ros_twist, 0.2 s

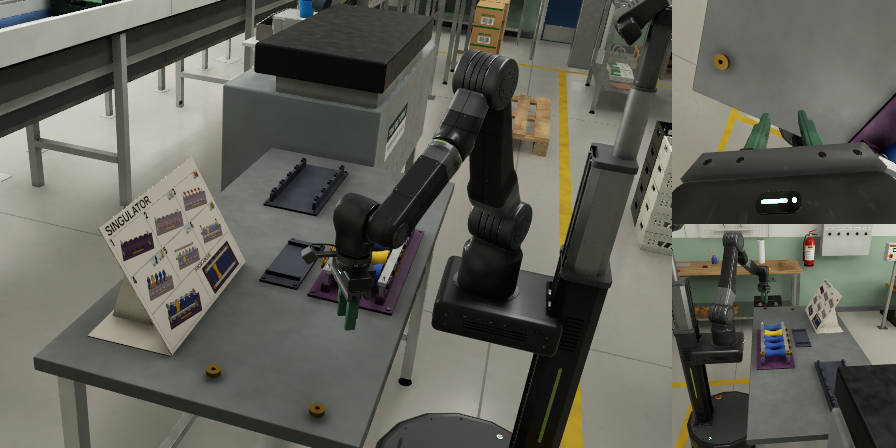R 318 431 132, 0 -1 -100, 54 -84 1, 40. Base. Camera 86 1586 916, 21 -87 -44, -96 -27 9

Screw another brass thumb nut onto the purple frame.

twist: {linear: {x: 0.006, y: 0.189, z: -0.003}, angular: {x: 0.00, y: 0.00, z: 0.71}}
gripper: {position: 0.040}
cmd_vel: {linear: {x: 0.000, y: 0.000}, angular: {z: 0.00}}
